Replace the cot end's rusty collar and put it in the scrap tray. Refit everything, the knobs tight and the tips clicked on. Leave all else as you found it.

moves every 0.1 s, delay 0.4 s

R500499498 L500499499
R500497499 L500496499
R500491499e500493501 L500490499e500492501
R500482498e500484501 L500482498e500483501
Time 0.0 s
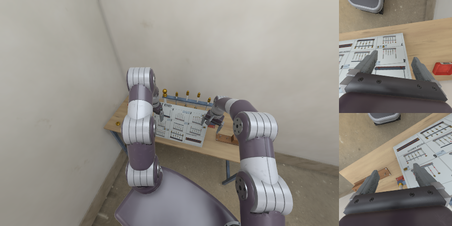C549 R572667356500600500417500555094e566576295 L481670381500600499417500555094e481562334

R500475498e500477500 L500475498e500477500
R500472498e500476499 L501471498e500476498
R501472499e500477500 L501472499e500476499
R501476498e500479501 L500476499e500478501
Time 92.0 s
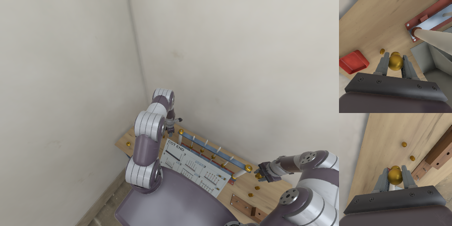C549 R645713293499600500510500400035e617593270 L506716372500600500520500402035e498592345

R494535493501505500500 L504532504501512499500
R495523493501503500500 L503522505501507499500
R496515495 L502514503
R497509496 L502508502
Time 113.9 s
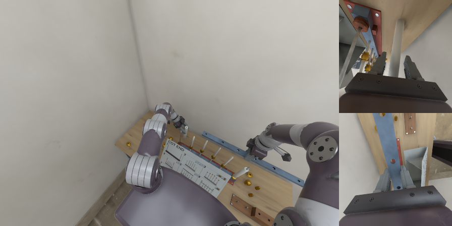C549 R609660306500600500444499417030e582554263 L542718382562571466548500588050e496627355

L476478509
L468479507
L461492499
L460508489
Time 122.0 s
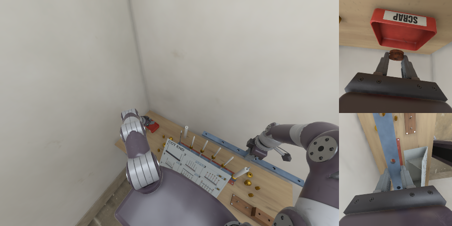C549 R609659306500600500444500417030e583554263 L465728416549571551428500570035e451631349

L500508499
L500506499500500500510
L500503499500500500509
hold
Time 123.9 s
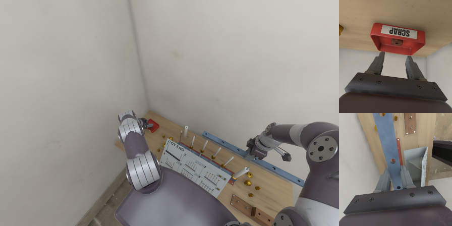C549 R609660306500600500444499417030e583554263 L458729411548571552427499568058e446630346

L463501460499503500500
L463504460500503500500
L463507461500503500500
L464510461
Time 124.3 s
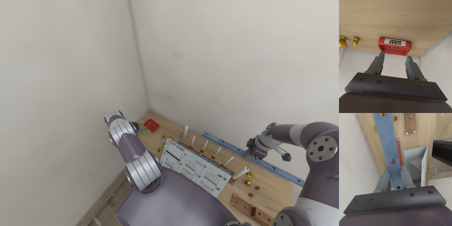C549 R609659306500600500444500417030e583554264 L443725396550570551429500570058e434624338

L465512463500502500500
L468513465500502500500
L474511471500502501500
L481507479
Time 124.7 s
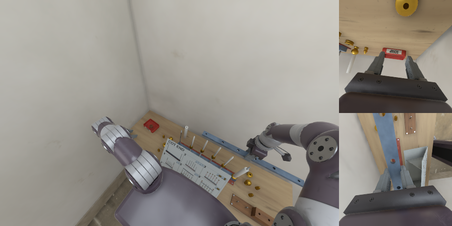C549 R609659306500600500444500417030e583554264 L428726380552570548432500573058e423626328

L489503488
L496501495
hold
hold
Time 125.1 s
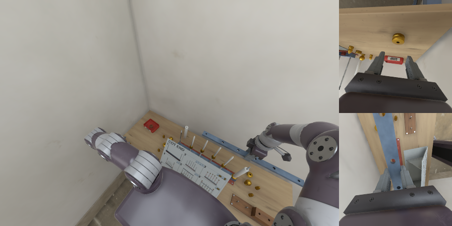C549 R610659307500600500444500417030e584554264 L415732367554570547434500575058e417634318

hold
hold
hold
L503507503
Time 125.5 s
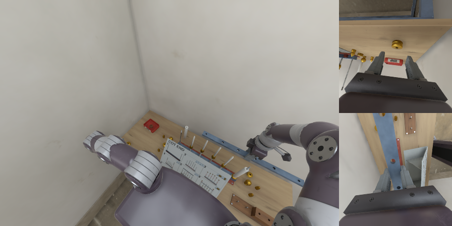C549 R609659307500600500444500417030e583554264 L412733364553570547434500575058e415636316

L507516507500501500500
L510521509
L510520509
L508515507
L506509505
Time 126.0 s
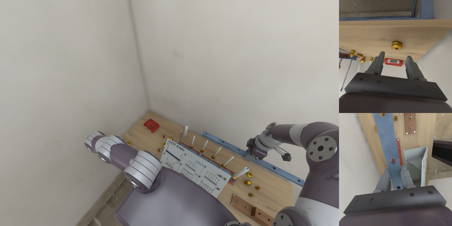C549 R609659307500600500444500417030e583554264 L413735365554570547434500575058e416637316

L504505503
L504503502
L502501501
L501500500
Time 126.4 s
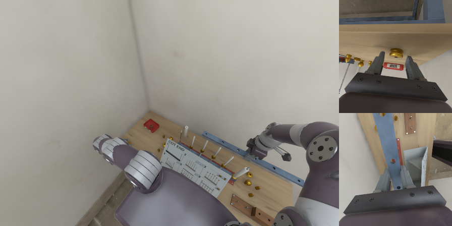C549 R609659306500600500444500417030e583554264 L417743368554570546435500576058e420647317

hold
L500499499500500500460
L500498499500500500460
L501498498500500500460
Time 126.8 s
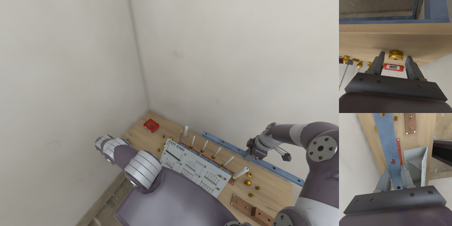C549 R609659307500600500444500417030e583554264 L418744370554571546435500576058e422650318

L500499499500500500490
L500499499500500500490
L500498499500500500490
hold
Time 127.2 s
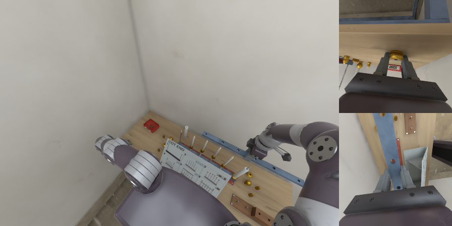C549 R609659307500600500444500417030e583554264 L418744370554571546435500576035e422650318

hold
hold
hold
L500487499
L502474499
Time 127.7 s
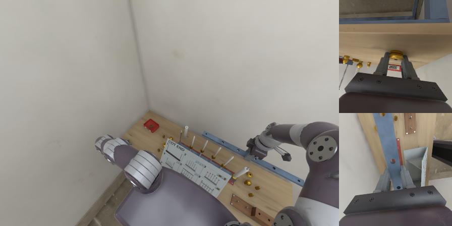C549 R609659307500600500444500417030e583554264 L418744370554571546435500576035e422650318

L508461498500504500500
L517455496500509500500
L527453496500513500500
L535454496500515499500
L538455496500515499500
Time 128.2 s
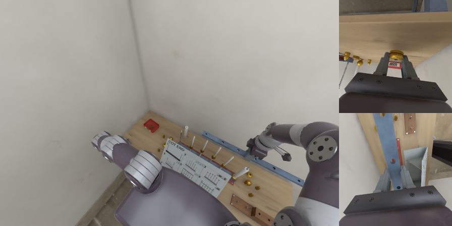C549 R610659306500600500444500417030e584554264 L419738370554571546435500576035e420643319

L538456496500515499500
L538456495500515499500
L538456495500515499500
L538456495500515499500
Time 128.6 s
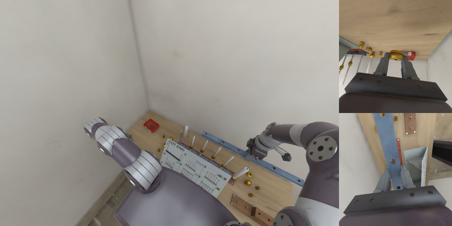C549 R609659307500600500444500417030e583554264 L430720369560571536449500586035e420621325

L538456495500515499500
L538457495500514499500
L539458495500514499500
L542461494500515499500
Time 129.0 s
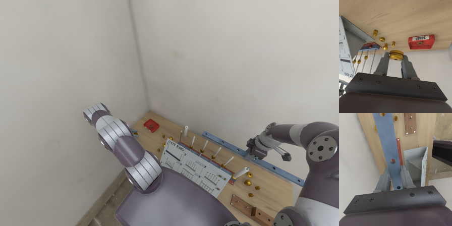C549 R609659306500600500444500417030e583554264 L445702367566571523467500594035e427602330

L545464494500515499500
L548469494500514499500
L550474494500514499500
L552480494500515499500
